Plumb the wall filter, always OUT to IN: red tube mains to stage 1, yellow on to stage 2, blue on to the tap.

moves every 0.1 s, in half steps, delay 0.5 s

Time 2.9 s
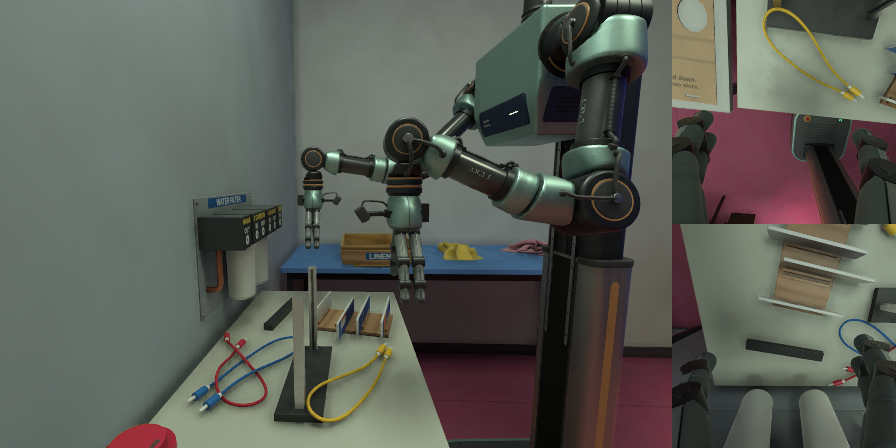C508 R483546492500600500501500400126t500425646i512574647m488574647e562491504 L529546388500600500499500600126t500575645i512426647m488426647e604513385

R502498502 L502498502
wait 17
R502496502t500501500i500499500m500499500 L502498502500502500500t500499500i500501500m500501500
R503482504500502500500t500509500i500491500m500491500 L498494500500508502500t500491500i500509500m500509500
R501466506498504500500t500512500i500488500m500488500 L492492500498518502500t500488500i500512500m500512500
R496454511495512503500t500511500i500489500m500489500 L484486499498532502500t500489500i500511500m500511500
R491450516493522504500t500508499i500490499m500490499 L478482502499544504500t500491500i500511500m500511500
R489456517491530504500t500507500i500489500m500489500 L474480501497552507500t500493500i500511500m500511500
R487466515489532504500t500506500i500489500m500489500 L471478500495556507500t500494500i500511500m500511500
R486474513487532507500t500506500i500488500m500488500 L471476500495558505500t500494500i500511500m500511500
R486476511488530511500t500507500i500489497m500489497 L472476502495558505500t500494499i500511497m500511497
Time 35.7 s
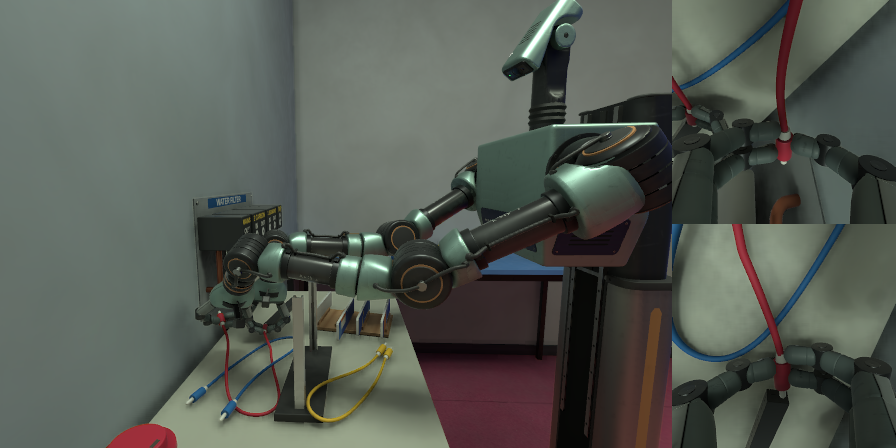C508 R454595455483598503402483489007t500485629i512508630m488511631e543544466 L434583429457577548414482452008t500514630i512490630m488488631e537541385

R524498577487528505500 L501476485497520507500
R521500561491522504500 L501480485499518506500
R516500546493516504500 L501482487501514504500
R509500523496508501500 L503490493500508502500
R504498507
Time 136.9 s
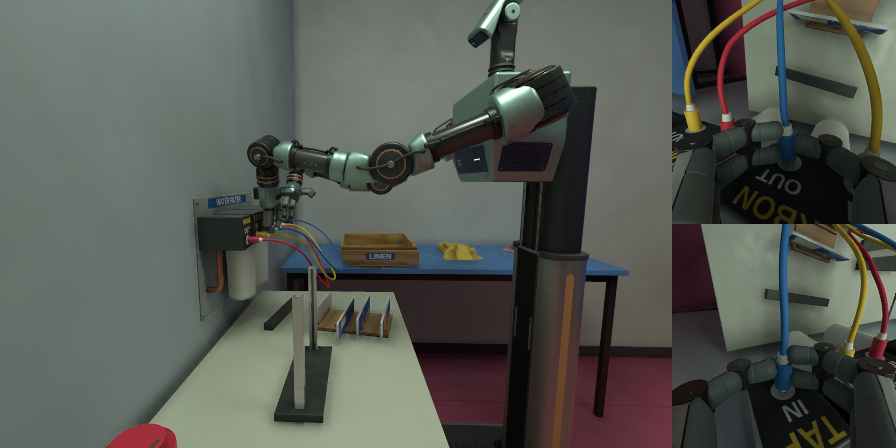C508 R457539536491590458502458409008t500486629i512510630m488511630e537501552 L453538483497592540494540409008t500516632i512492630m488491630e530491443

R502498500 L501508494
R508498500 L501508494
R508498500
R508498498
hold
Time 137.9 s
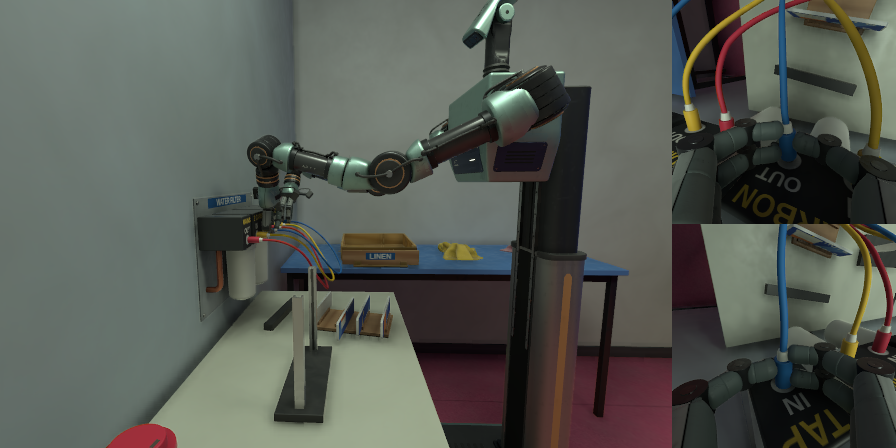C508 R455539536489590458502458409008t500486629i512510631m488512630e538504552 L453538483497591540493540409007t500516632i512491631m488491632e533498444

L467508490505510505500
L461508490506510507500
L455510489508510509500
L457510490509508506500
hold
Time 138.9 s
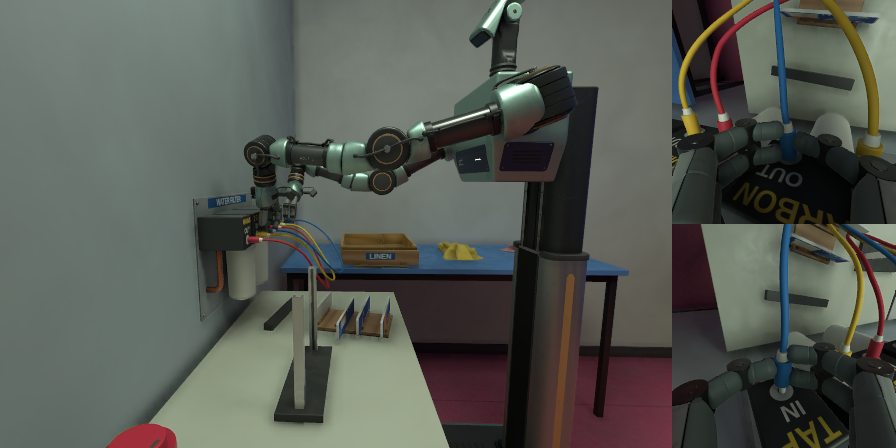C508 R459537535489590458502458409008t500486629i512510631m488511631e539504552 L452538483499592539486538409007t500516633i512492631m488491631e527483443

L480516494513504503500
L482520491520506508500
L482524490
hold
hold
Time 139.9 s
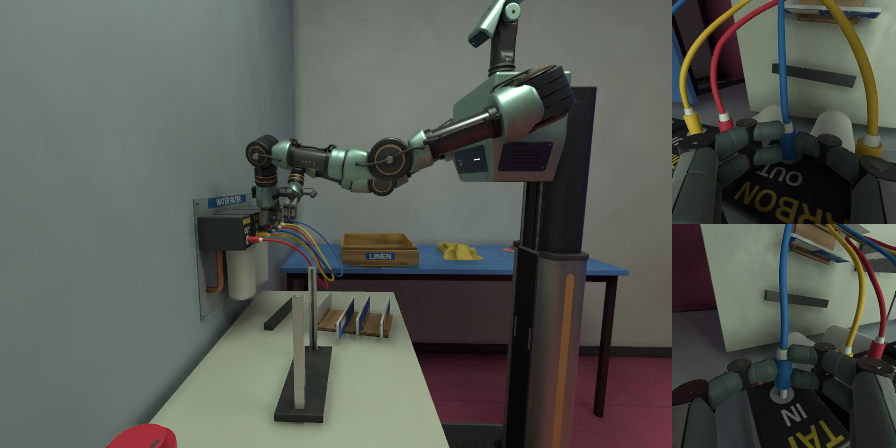C508 R458539535490590458502458409008t500486629i512510632m488511630e539505552 L452537483496592540484539409007t500516633i512492631m488492631e530491443

hold
hold
hold
hold
hold
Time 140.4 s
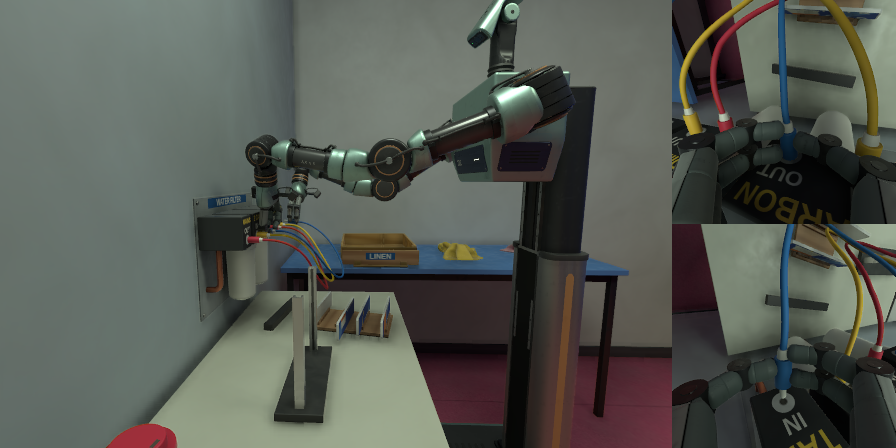C508 R463539535489590458502458409008t500486629i512510632m488511630e543510553 L452538483496592540485539409007t500516633i512492631m488492631e530491443

R487506497
R483508495
R480510494
R480512494
R485510495502500498500
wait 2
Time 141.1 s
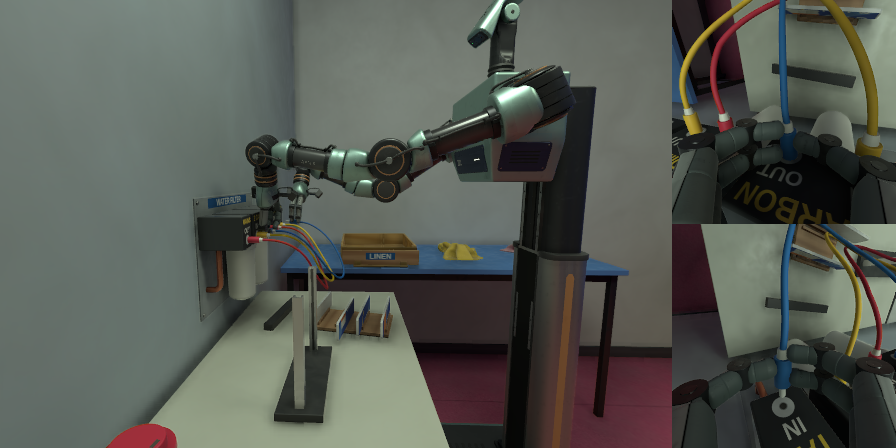C508 R463539535490590458502458409008t500486629i512510632m488511631e543510553 L452538483496592540485539409007t500516633i512492631m488492631e530491443

L481518496506504501500t500485490i500510494m500509495
L477510499498502500500t500493496i500504498m500504498
L478504501494500501500t500501500i500499500m500500501
L480496500491500504500t500502500i500498500m500498500
L480482500493500506500t500504500i500497500m500497500
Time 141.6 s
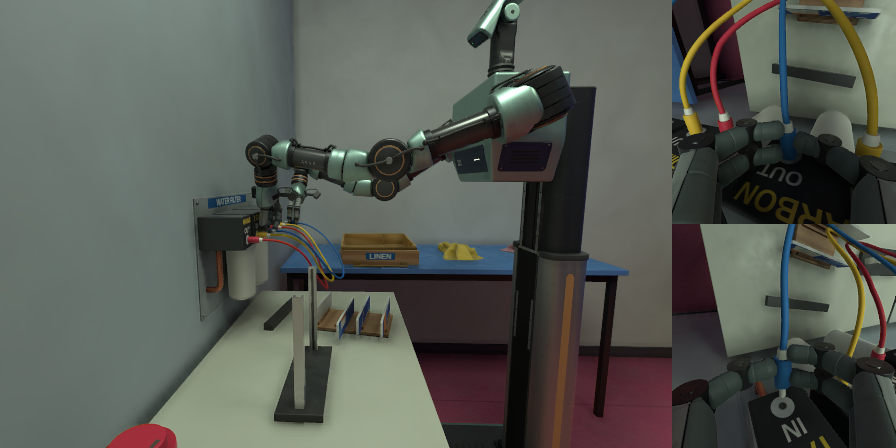C508 R462540535490590459502459409008t500486629i512510632m488511631e542509552 L452538483496592540485539409007t500516633i512492631m488492631e530491443

L481464496495498505500t500505500i500496501m500496500
L483438479493496507500t500508498i500488499m500490500
L495430458491494506500t500508499i500486499m500488499
L497436427489492506500t500504498i500489499m500489497
L498462402489490506500m500494496
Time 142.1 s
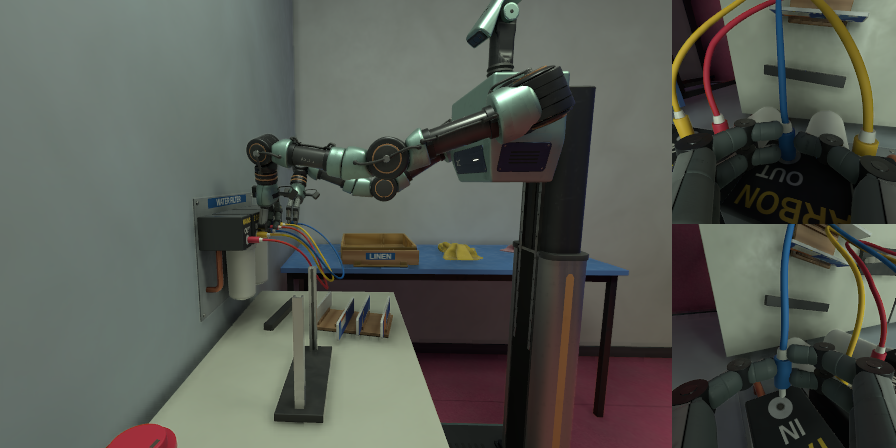C508 R461540534490591459501459409008t500486629i512510632m488511631e542509552 L452538482497595532485531406011t500518633i512491631m488490630e530490445

L500492390491490504500t500499498i500498500
L501514394493490504500m500501498
L501528406495490503500t500499499m500503500
L504542420494492501500m500505502
L502554442m500506504
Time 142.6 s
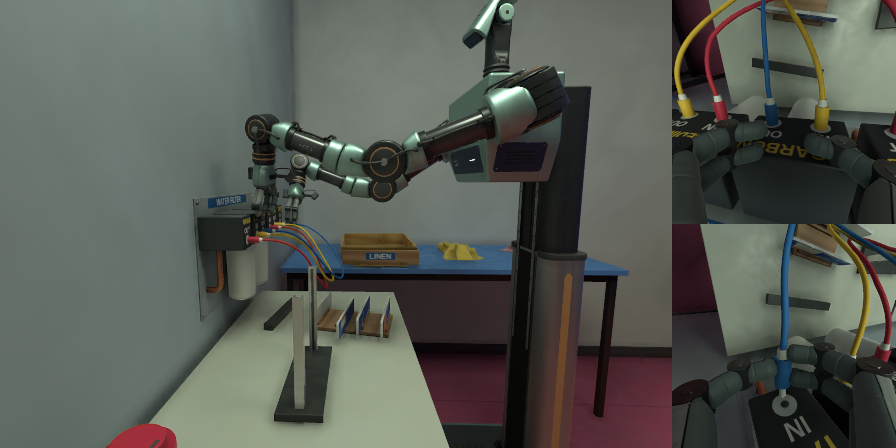C508 R460541535490591459501459409008t500486629i512510632m488511631e542509552 L450525469491597523488522403034t500526631i512477631m488473631e530493442

L496540472
L498518490498498500500m500503501
hold
hold
L500502498
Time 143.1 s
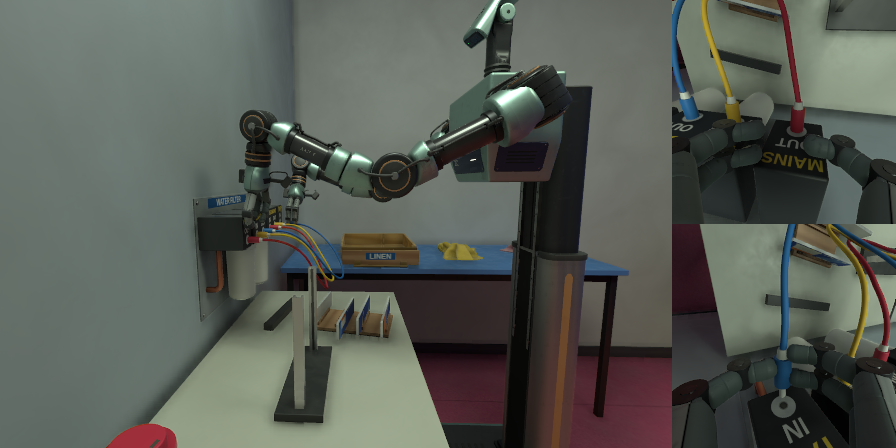C508 R460541535491591459501459409008t500486629i512510632m488511631e542509552 L450532447487598518494517402032t500525629i512476631m488475630e532501431

L502504498t500497500i500504500m500506500
L509516502498498498500t500496500i500505500
L513524505496496499500t500496500i500505500
L512526508t500497500i500505500m500505500
L506518507498498500500t500497500i500505500m500505500
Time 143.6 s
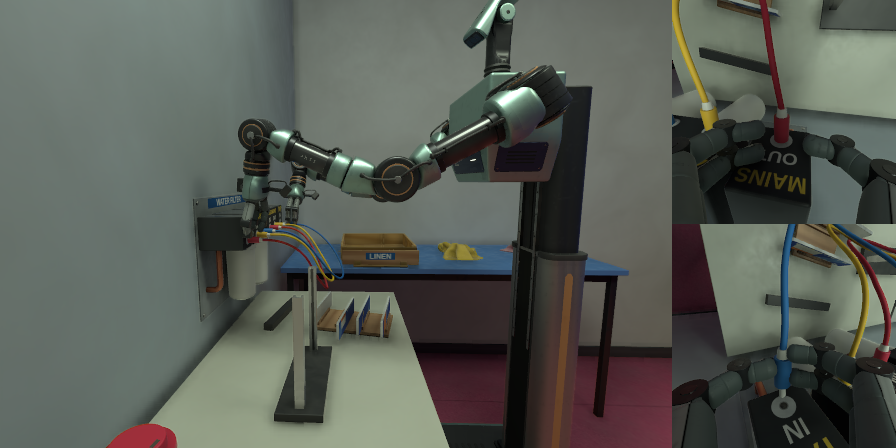C508 R460541535490591459501459409008t500486629i512510632m488511631e542509552 L450534446487598517494516402031t500525629i512476631m488476631e533502430

L505510503i500505500m500505500
L504502499t500497500i500505500m500500499
Lt500496500i500505500m500499500
L502500498t500496500i500505500
Lt500496500i500499500
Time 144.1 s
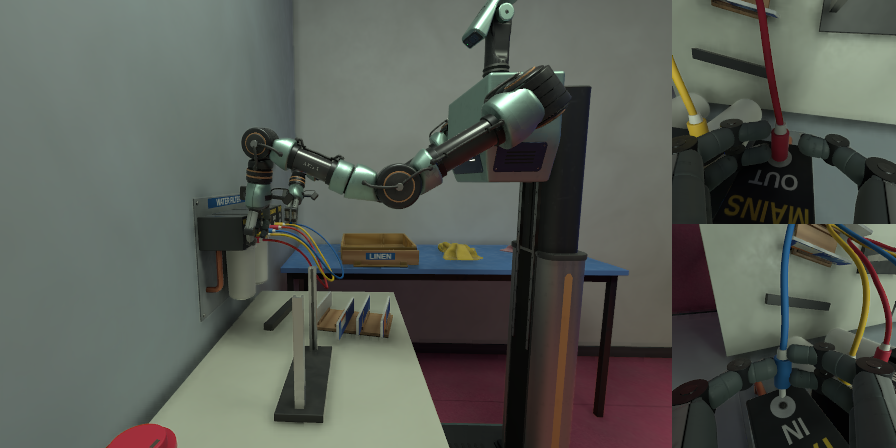C508 R460541534491591459501459409008t500486629i512510632m488511631e542509552 L451540447487598515496514401020t500520630i512483631m488483631e535505432

Lt500496500i500499500
L504498497t500496500
L510498498t500499499i500504499m500502499
L516498499t500496496i500508496m500506497
L520498500t500493494i500510495m500509495
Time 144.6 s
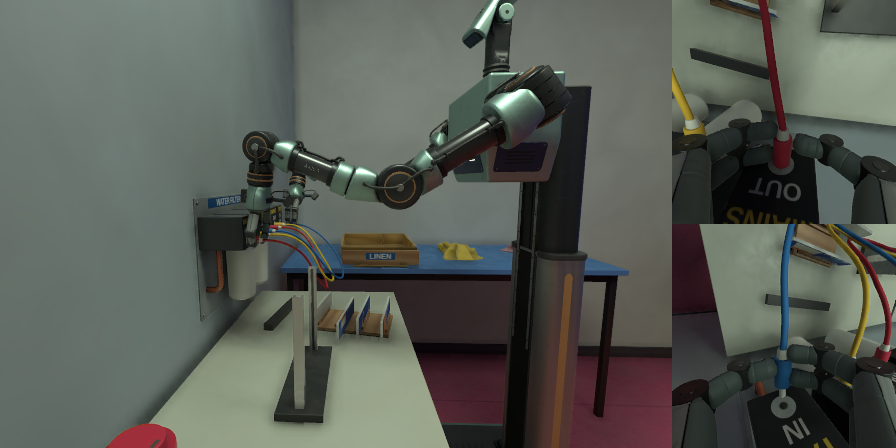C508 R460541535491591459501459409008t500486629i512510632m488511631e542509552 L451541447487598514496514401013t500515630i512487631m488483631e535505432

L524498499t500491494i500509495m500509496
L526498499t500491494i500509496m500509496
L526496499t500490494i500509496m500510496
L516496499t500493496i500506497m500507497
Li500507497
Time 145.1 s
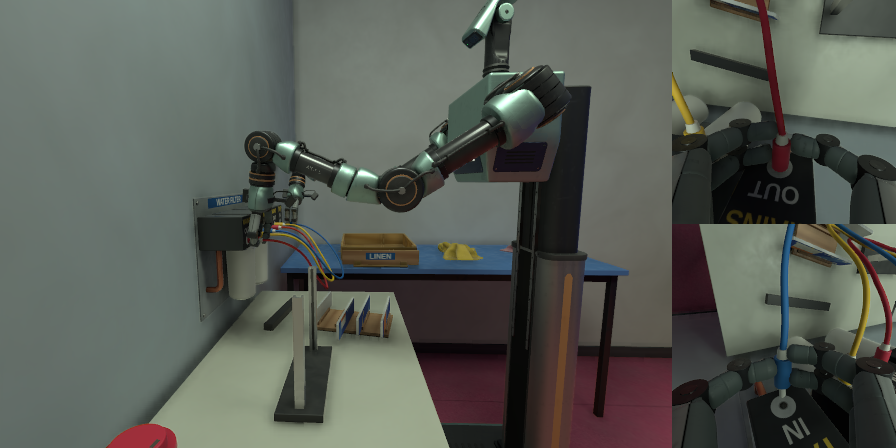C508 R460541535491591459501459409008t500486629i512510632m488511631e542509552 L453541447487598514496514401009t500513629i512489630m488484630e537508432

Lt500492496m500507497
Lt500492496
hold
hold
L504496499
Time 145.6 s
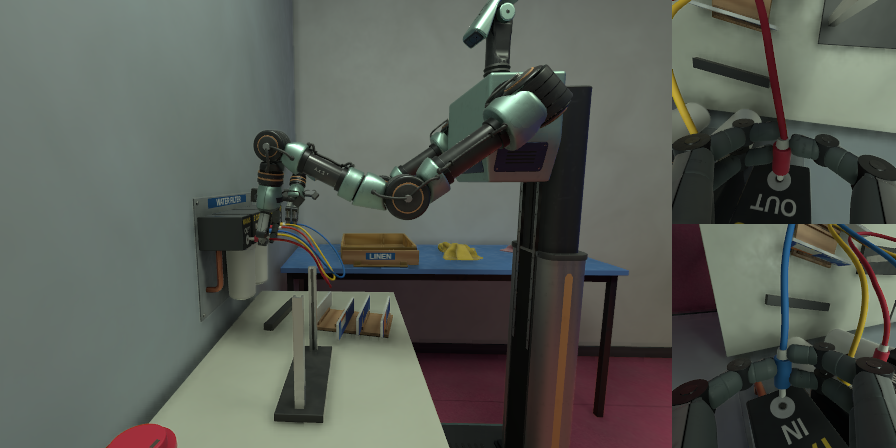C508 R460541534490591459501459409008t500486629i512510632m488511631e542509552 L457541446487598514496514401008t500513628i512490630m488485630e539511433

L504496499
hold
hold
hold
L504498499499502496500
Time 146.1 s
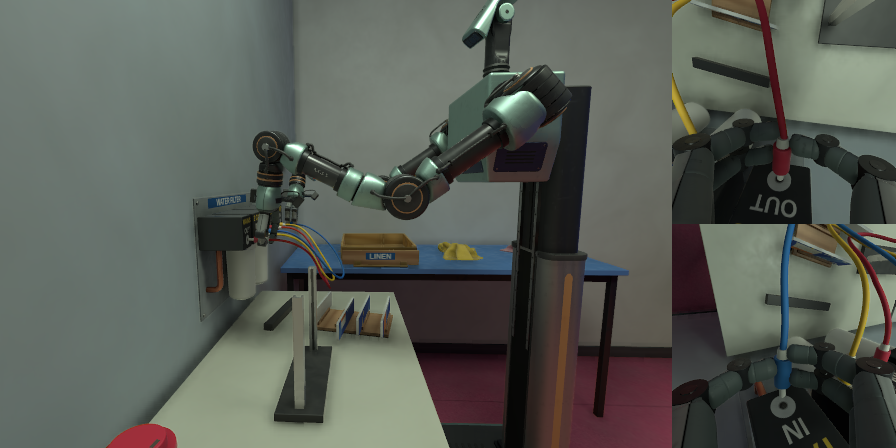C508 R460541535491591459501459409008t500486629i512510632m488511631e542509552 L457541446487598514496514401008t500513628i512490630m488485630e539511433

L502496500498502492500
L494496499499502494500
L486498501
L480498502
L478496501
L476498501t500491495i500508496m500509497
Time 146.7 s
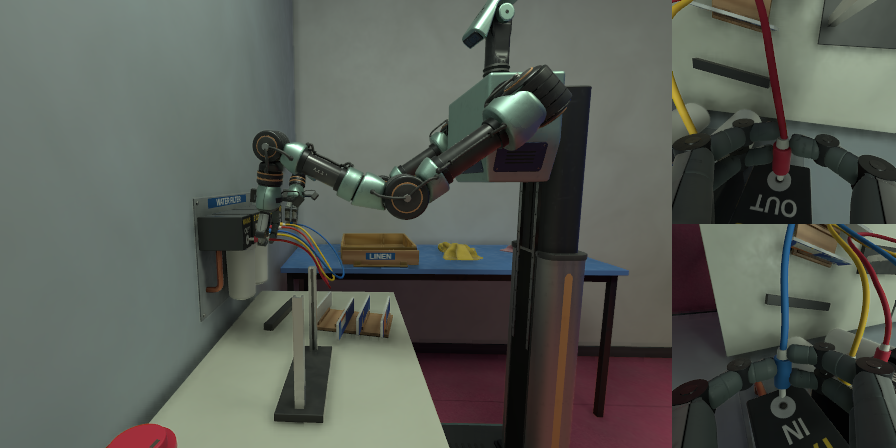C508 R460541534491591459501459409008t500486629i512510632m488511631e542509552 L457541446489598514496514401008t500513628i512490630m488485630e538509433

L471496500t500489494i500509495m500510496
L469496500t500488493i500511494m500511495
L467496499
L469494500
hold
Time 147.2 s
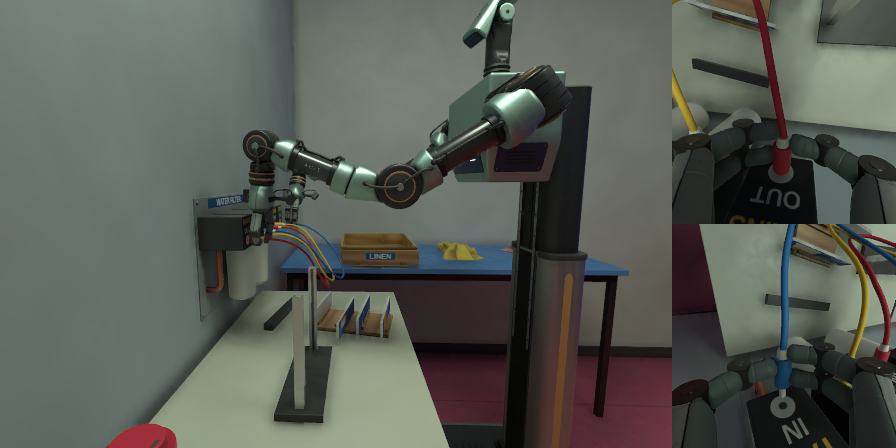C508 R461541534490591459501459409008t500486629i512510632m488511631e542509552 L452541447491599514495513401008t500513628i512490630m488485630e534503432

hold
hold
L484492499
L491492498
L498492498
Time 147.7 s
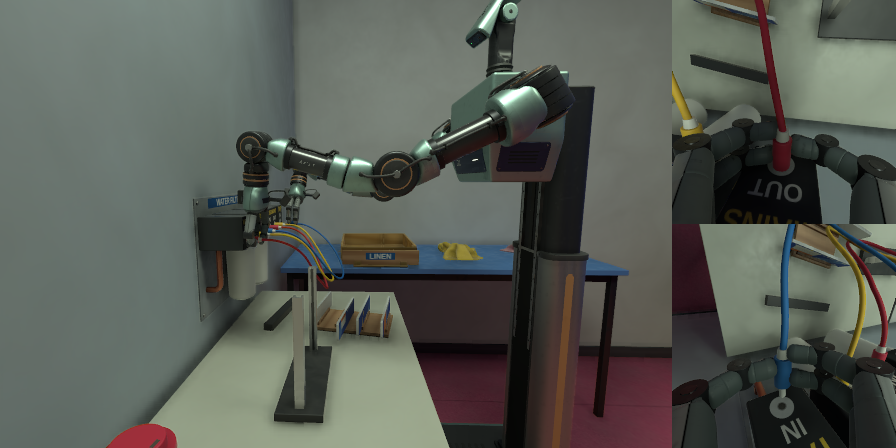C508 R461540534490591459501459409008t500486629i512510632m488511631e542509552 L450541447492599514495513401007t500512628i512490631m488486630e532499432

L504492499
L504492499
hold
hold
hold
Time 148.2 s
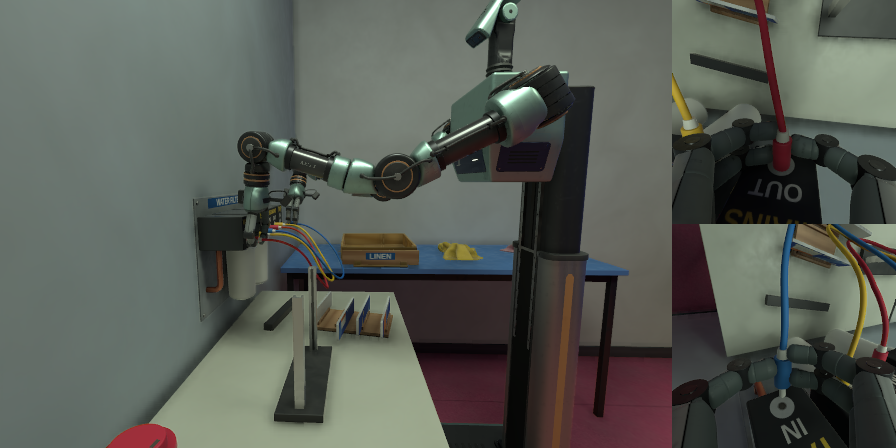C508 R460541535490591459501459409008t500486629i512510632m488511631e542509552 L451541447491599514495513401007t500512628i512490631m488486630e533502432

L500492498t500494496i500505496m500506497
Lt500505501i500495499m500498500
L504486497t500512502i500488500m500492501
L507472496502500502500t500513502m500491500
L509458496505500503500i500489500m500492500
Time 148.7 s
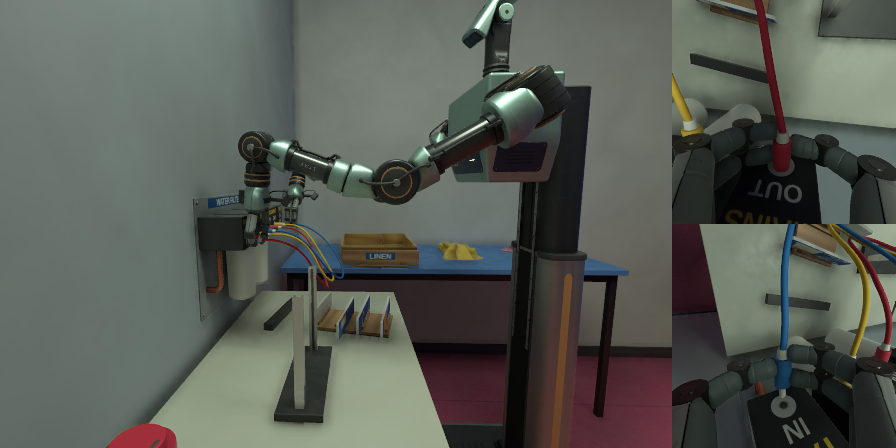C508 R460541535491591459501459409008t500486629i512510632m488511631e542509552 L451541447491599514495513401007t500512628i512490631m488486630e534503432

L512434498510500508500t500504500i500495500m500496500
L510412500517502515500
L511408496522502520500t500499499
L520424486525502523500
L549470470524502519500
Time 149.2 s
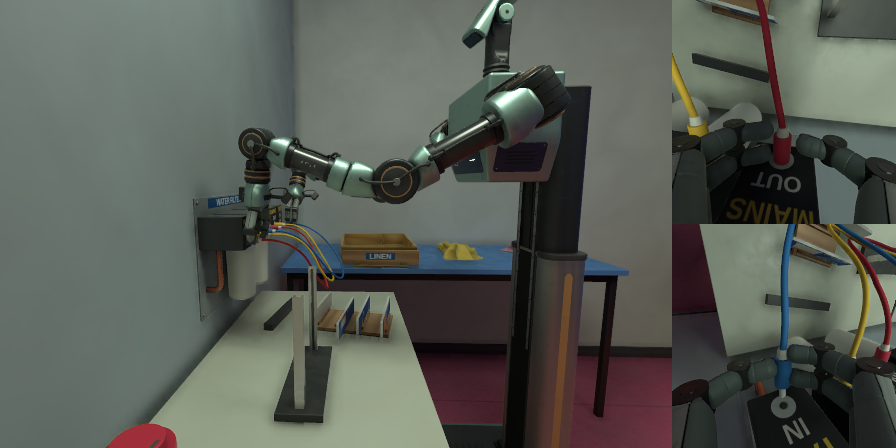C508 R460541535491591459501459409008t500486629i512510632m488511631e542509552 L451536446490598515495515401029t500524630i512479631m488478630e534503432

L579508457522504516500
L593506456523508512500
L592484463526512507500
L572476475519510502500
L548484484510508498500
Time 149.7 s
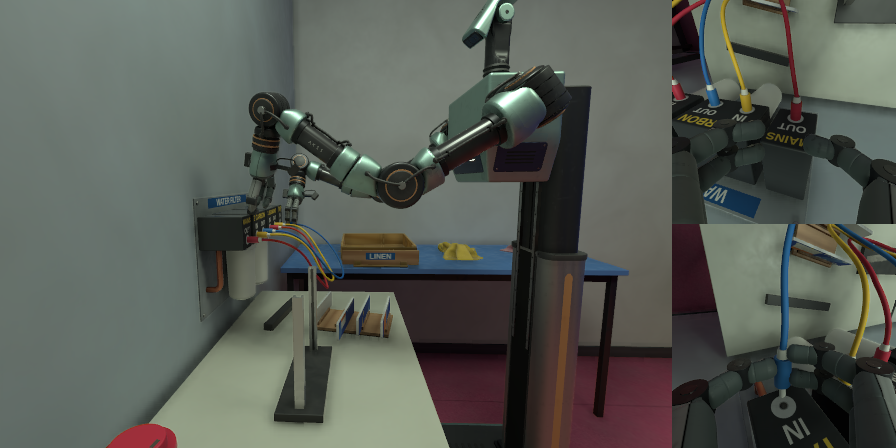C508 R460541535491591459501459409008t500486629i512510632m488511631e542509552 L456518444473590534490532406031t500524629i512476631m488476630e538510422

L523492493
L508498498
hold
hold
hold
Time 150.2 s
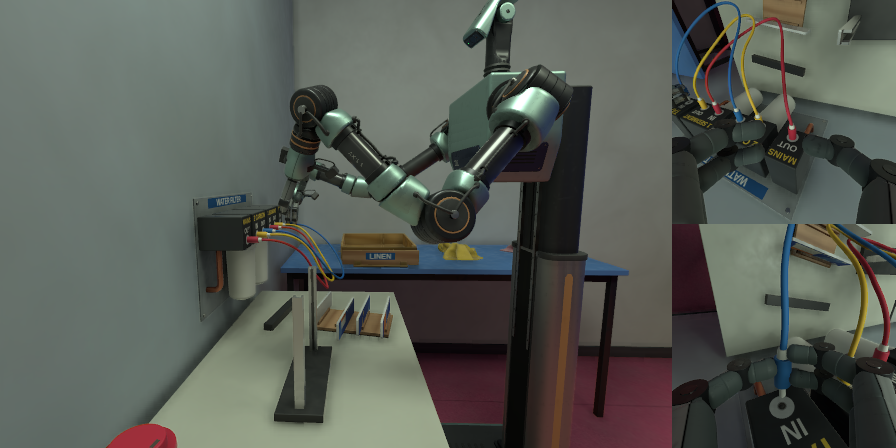C508 R460541534490591459501459409008t500486629i512510632m488511631e542509552 L475515436471582550481546413031t500524629i512476631m488476630e552520401

hold
hold
hold
hold
R501490504499494494500 L502498500
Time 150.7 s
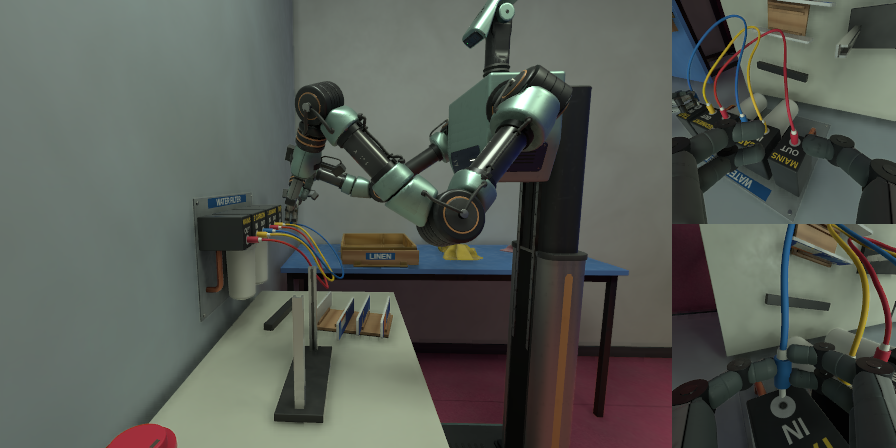C508 R460541534491591459501459409008t500486629i512510632m488511631e542509552 L477515435472581551480547414031t500524629i512476631m488476630e553520400

R499484506498490488500
R491488506
R484496503
R482498502
R480496502
R476496503t500511494i500490494m500490495
R474498501t500513492i500489493m500488494
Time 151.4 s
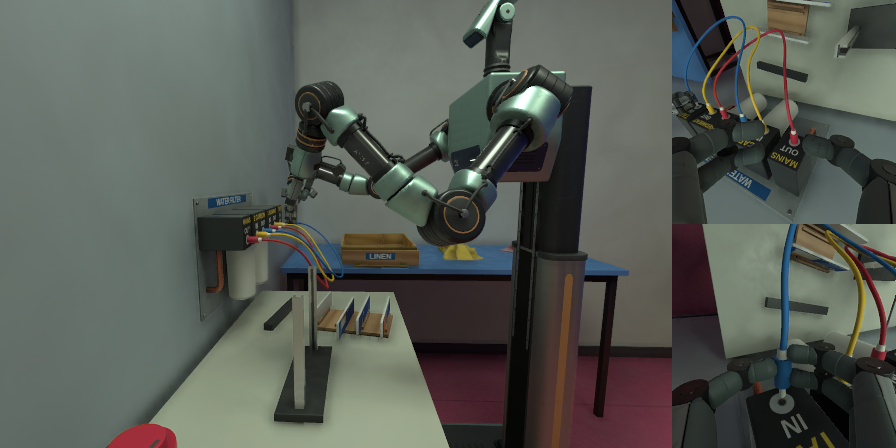C508 R459539535497590457503458410008t500486629i512510632m488511631e538503553 L477515435472582551480547414031t500524629i512476631m488476630e553520400

R470498502t500514491i500487492m500487493
R470498502
R470498502
hold
hold
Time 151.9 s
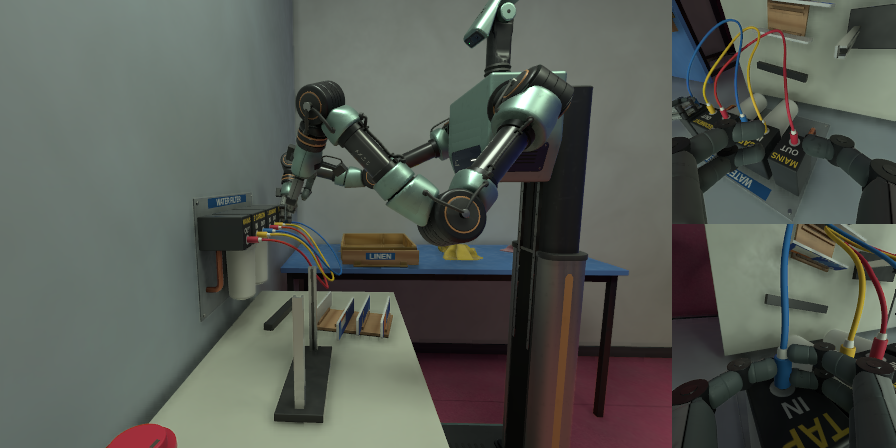C508 R455539536498590457503457410008t500486630i512510632m488511631e534495552 L478515435472581551480547414031t500524629i512476631m488476630e553520400

R478498502
R488498502
R496498501
R502498502
R504498499
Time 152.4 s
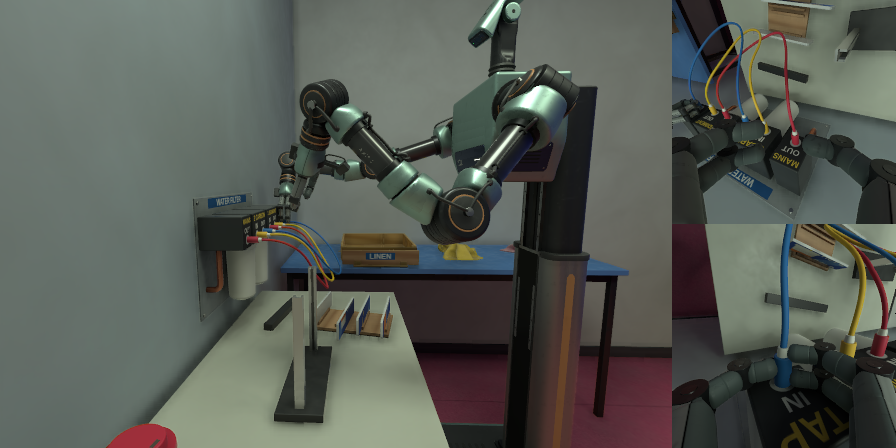C508 R454539536499590457503457410008t500486629i512511632m488511631e532490552 L479514435472581551480547414031t500524629i512476631m488476630e552520400

R502498500
hold
hold
Rt500514492i500488492m500488494
Rt500508495i500494495m500493496
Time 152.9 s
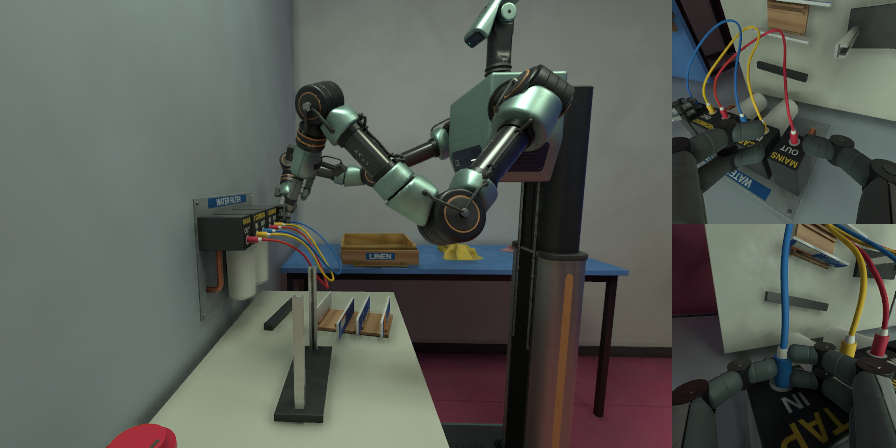C508 R454539535497591458503458409008t500486629i512510632m488511631e535497552 L477515435472582551480547414031t500524629i512476631m488476630e552520400

Rt500498498i500504497m500504498
Rt500490501i500509498m500510499
Rt500488502i500511499m500511500
Rt500489502i500513500m500511501
Rt500496501i500507501m500506501
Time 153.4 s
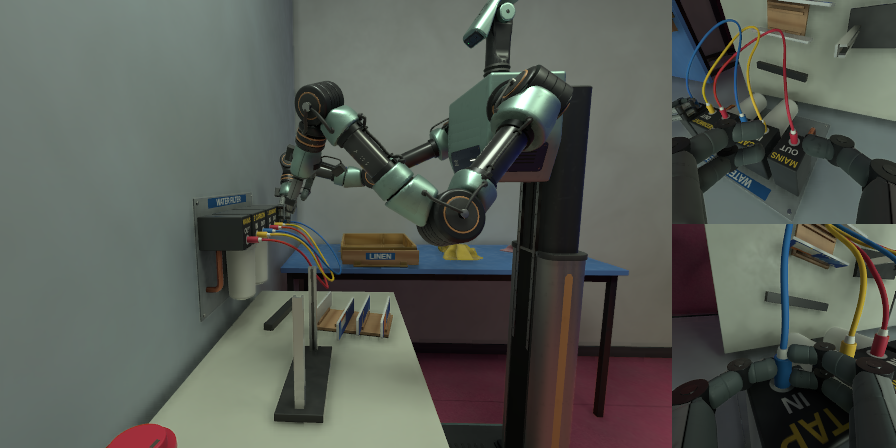C508 R455539536497591458503458409008t500486629i512511632m488511631e535497552 L477515435472582551480547414031t500524629i512476631m488476630e553520400

Rt500499499
Rt500501499
Ri500499500
hold
hold
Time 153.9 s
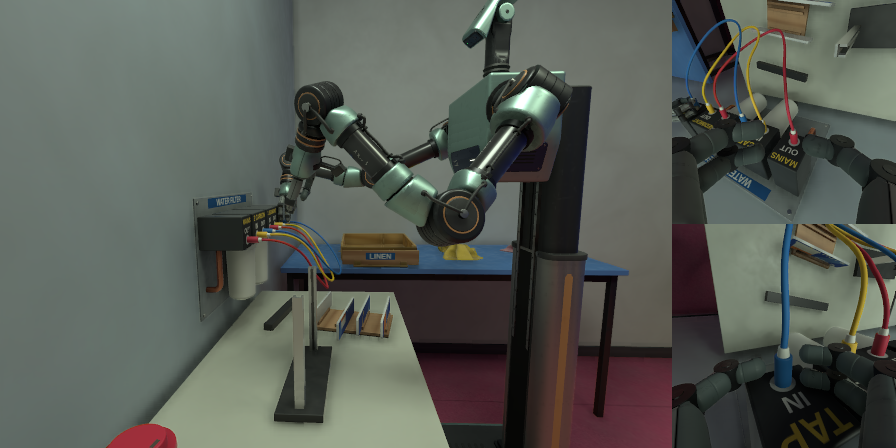C508 R454539535497590458503458409033t500474630i512524631m488524631e535497552 L477515435472582551480547414031t500524629i512476631m488476630e553520399

hold
R504496501
R505492503
R506484507
R508476511
R513470514
R517468515
R518474510
R518482507
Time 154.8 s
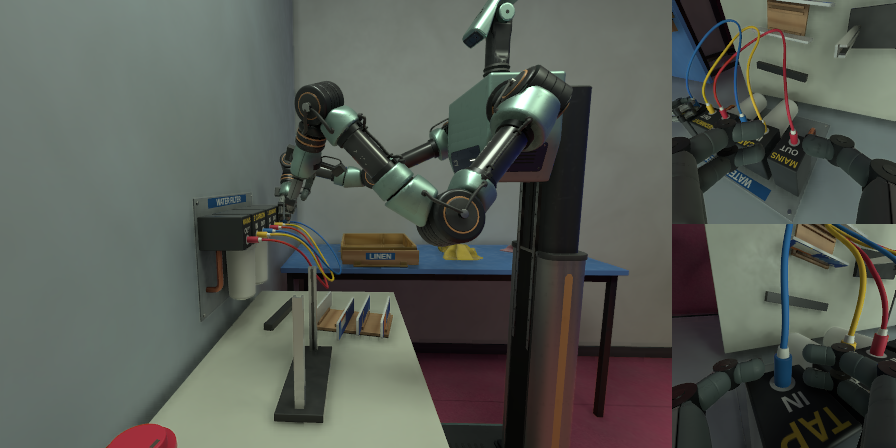C508 R455538536497590458503458409032t500475629i512523631m488524631e535497553 L477515435472582551480547414031t500524629i512476631m488476630e553520399

R511492504
hold
R504498499
hold
hold
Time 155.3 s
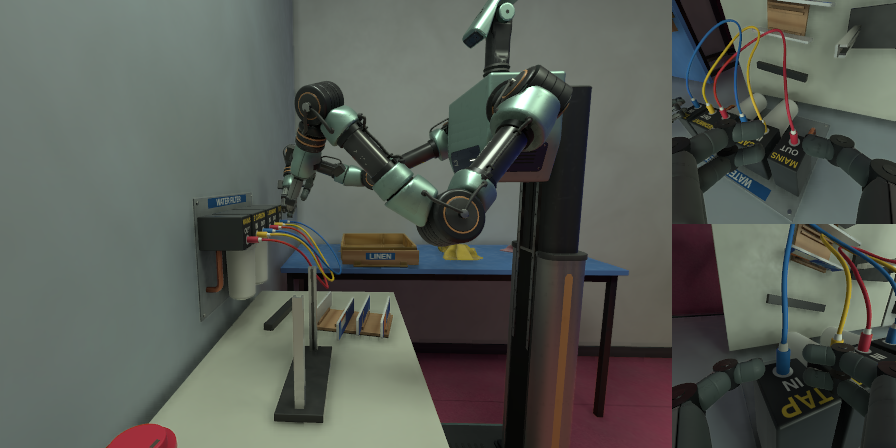C508 R458531539497591458503458409032t500475629i512523631m488524631e537499555 L477515435472582551480547414031t500524629i512476631m488476630e553520399

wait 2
R506488509498500502500 L492504510498500500500
R512480518497502507500 L477510519495498503500
R523480532493504514500 L461520527489494504500
R534482538490504520500 L448530533480492502500
R550476526490504520500 L445536550474492495500
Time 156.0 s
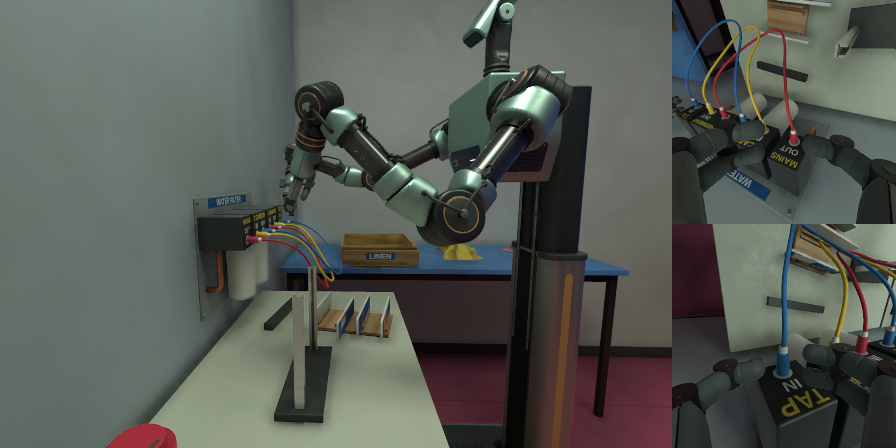C508 R458531539497590458503458409032t500475629i512523631m488524631e537500555 L477515435472582551480547414031t500524629i512476631m488476630e553520399

R564470511491502518500 L448540566473492489500
R565468507495500517500 L457536578474494485500
R557466509499498516500 L466526583474496483500
R549466508499496515500 L469514580474496483500
R540468508499494513500 L473506567476494484500
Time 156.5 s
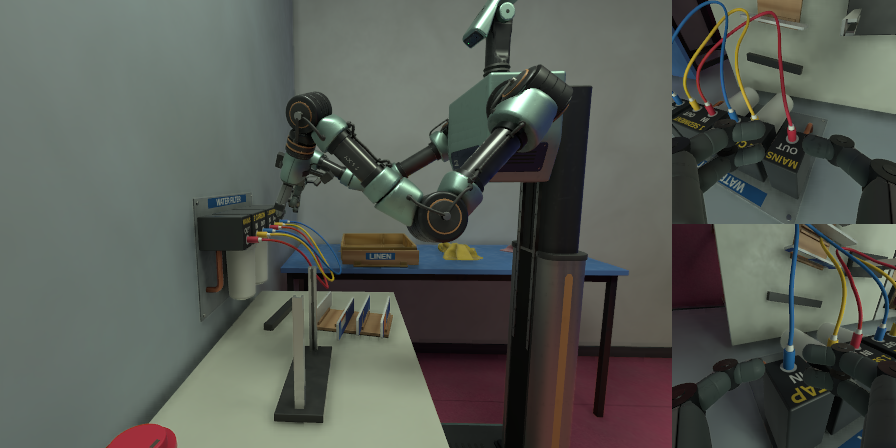C508 R463527545485587453506454412032t500475629i512523631m488524631e546510564 L467521441470586541483537409031t500524629i512476631m488476630e546519418

R534474505498494509500 L480508543483494489500
R529482500499494504500 L488514521491496494500
R516490497 L495512505496498499500
R507496496
hold
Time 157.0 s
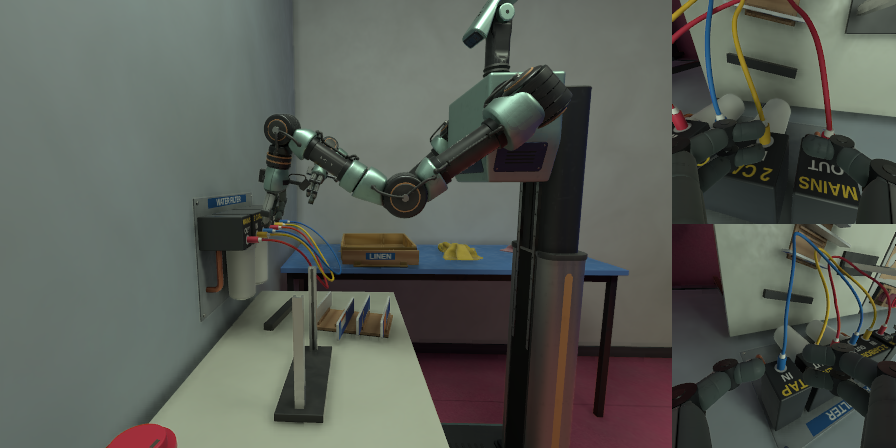C508 R479517548472582451515453413032t500475629i512523631m488524631e559518576 L456530463484598516493515401031t500524629i512476631m488476630e537505443

hold
hold
hold
R504496497
R508494498
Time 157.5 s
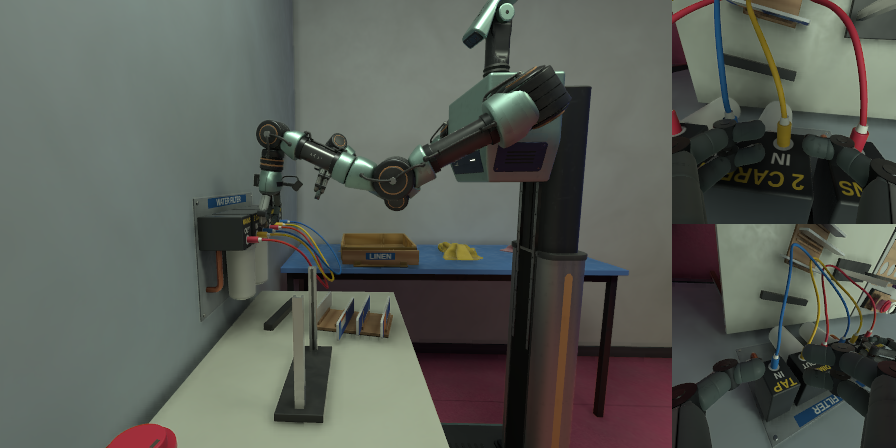C508 R482515548471581449518453414032t500475629i512523631m488524631e561518579 L454532466487599510495510401031t500524629i512476631m488476630e536501446

R510492500
R510492500
R508494500
hold
hold
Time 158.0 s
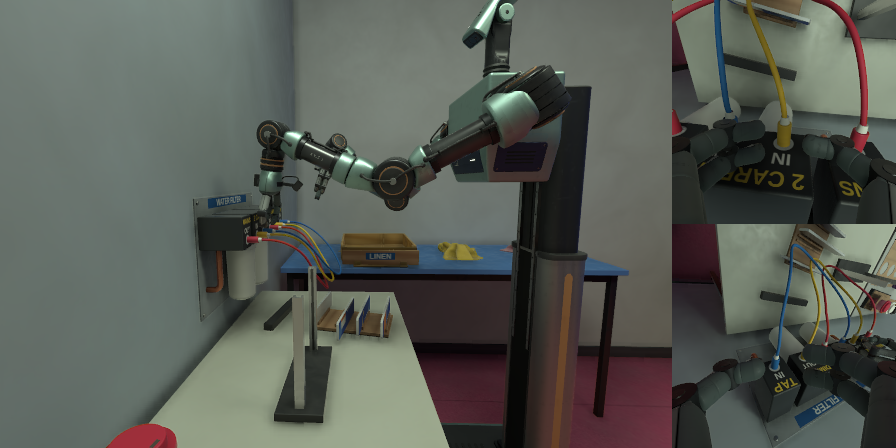C508 R483515548472581449518453414032t500475629i512523631m488524631e561517579 L454532466486599511495510401031t500524629i512476631m488476630e536501446

L502502498i500501500m500501500
L496518499t500495500i500505500m500505500
L492536500502498500500
L492536502i500505500m500505500
L496528501t500497500i500505500m500505500
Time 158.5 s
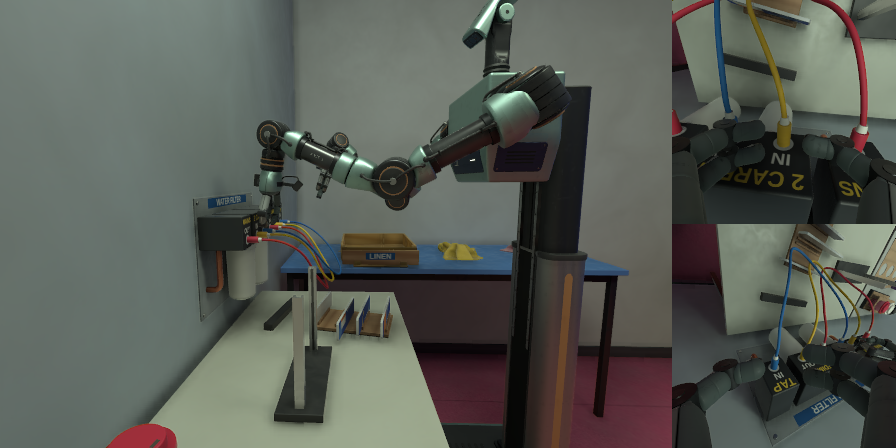C508 R484514549472581449518453414032t500475629i512523631m488524631e562517580 L454532466486599511495510401031t500524629i512476631m488476630e536501446

L500514500i500505500m500505500
Lt500498500i500505500m500505500
Lt500497500i500505500m500505500
R504498497 Lt500496500i500505500m500499500
Lt500496500i500505500m500499500
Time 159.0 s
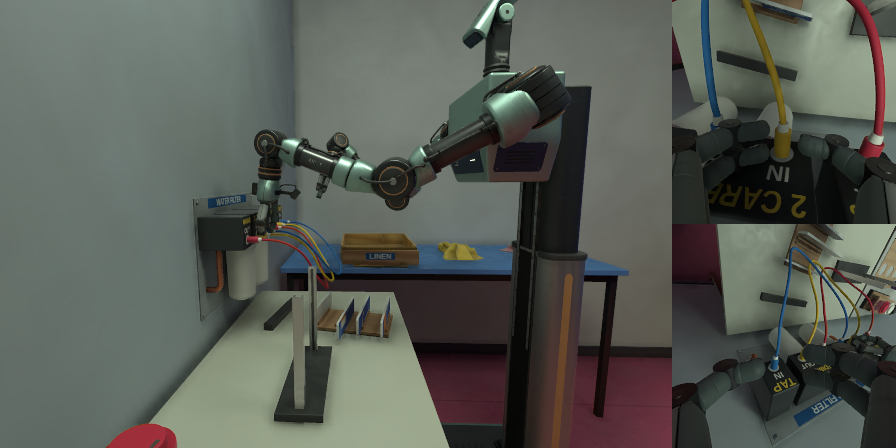C508 R484514549472581449518453414032t500475629i512523631m488524631e562517580 L452539467487598511496511401021t500520629i512481631m488481630e535501445

Lt500496500i500505500
Lt500499499i500502499m500504499
Lt500494496i500506496m500508497
Lt500490492i500510493m500511494
L503498495t500489492i500510493m500510494
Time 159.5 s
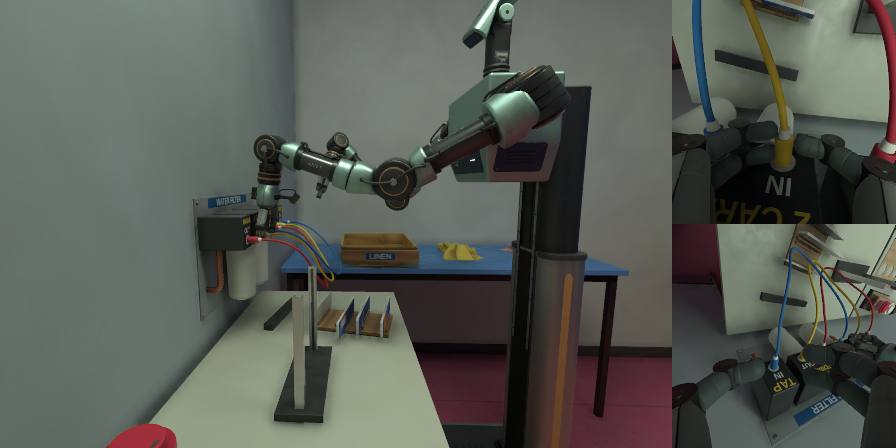C508 R484514549472581449518453414032t500475629i512523631m488524631e562517580 L452540467487598511496511401012t500515630i512488631m488484631e536502445

L503498495t500491495i500508496m500509496
Lt500492496m500508497
Lt500491495i500508496m500509496
Lt500490494i500510495m500511495
L505498495t500488493i500511494m500512494
L509498496
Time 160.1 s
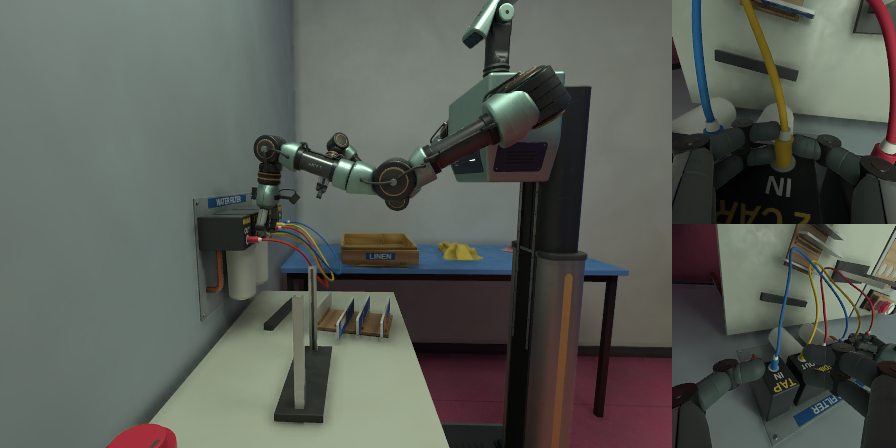C508 R484514549472581449518453414032t500475629i512523631m488524631e562517580 L451540467487598511496511401008t500514628i512490630m488487630e536502445

L511498496
L511498496
hold
hold
L500498498
L489498498
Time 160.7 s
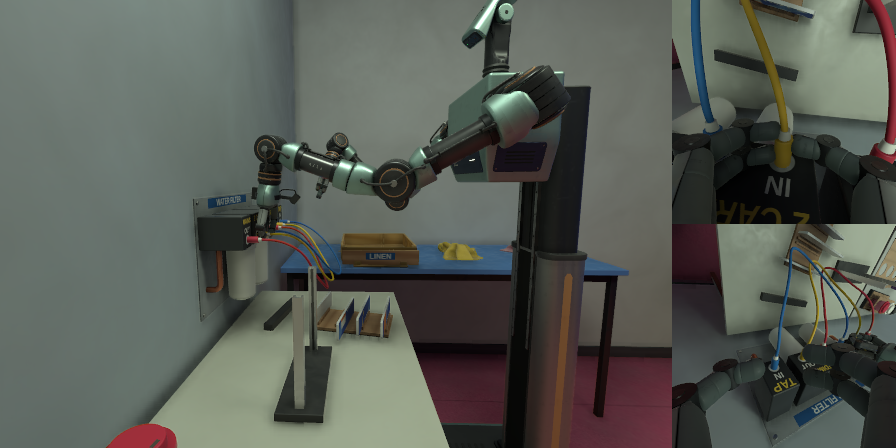C508 R484515549472581449518453414032t500475629i512523631m488524631e562517580 L452540467486598511496511401008t500513628i512490630m488487630e536502445

L481498498
L475498497
hold
hold
L487498495
